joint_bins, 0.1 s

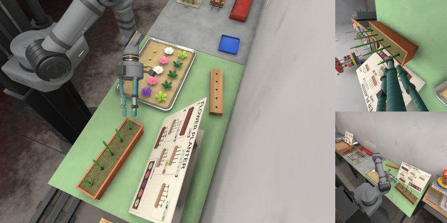R joints 22 -83 51 124 151 -74 75, 452 -34 133, 33 -80 -51, -64 20 -74, 36. Torso joints 778. Base. Camera 715 -353 871, -15 45 -88, 93 37 3

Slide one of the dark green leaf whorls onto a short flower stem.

130 121 122 135 120 135 123 125 128 128 128 128
